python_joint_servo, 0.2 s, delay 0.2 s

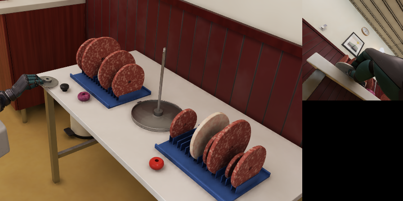R joints -45 53 249 -120 -88 131, 669 341 16, 88 -40 -25, 23 -9 97, 0, tips 16 44 121, 20 57 122, 4 57 122, -12 55 119, -28 73 108. Torso joints 632. Base. Camera -418 -869 886, 76 40 -52, 51 -86 7
arm.servo_j([-0.794, 0.933, 0.249, -2.094, -1.543, 2.279])
arm.gripper.move(0.000)
arm.move_thumb(0.016, 0.044, 0.121)
arm.move_index(0.020, 0.057, 0.122)
arm.move_middle(0.004, 0.057, 0.122)
arm.move_ring(-0.012, 0.055, 0.119)
arm.move_little(-0.028, 0.073, 0.108)
torso.move(0.632)
base.move(0.000, 0.000, 0.000)

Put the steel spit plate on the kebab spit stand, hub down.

arm.servo_j([-0.803, 0.991, 0.219, -2.056, -1.500, 2.230])
arm.move_thumb(0.020, 0.074, 0.101)
arm.move_index(0.020, 0.042, 0.116)
arm.move_middle(0.005, 0.047, 0.117)
arm.move_ring(-0.012, 0.051, 0.117)
